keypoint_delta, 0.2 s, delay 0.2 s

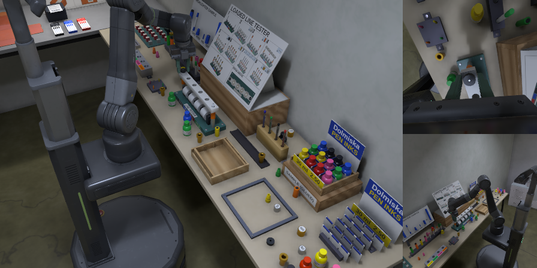R -88 941 1543, 0 100 0, 96 0 28, 33. Base. Camera 1088, 0 65 76, 100 1 0

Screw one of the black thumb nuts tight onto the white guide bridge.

R499500500532500466472500534 B500500500
